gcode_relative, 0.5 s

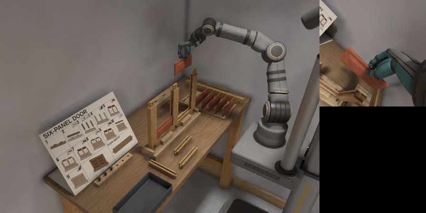R 556 9 391, 6 1 -100, 100 0 6, 4, tips 12 30 104, 19 47 105, 4 47 105. Base. Camera -109 1132 979, 49 -67 -56, -81 -59 0

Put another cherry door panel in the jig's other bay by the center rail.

G91 G1 X-22.0 Y19.7 Z-8.1 A0.1 B-0.1 C-0.2 S0.0
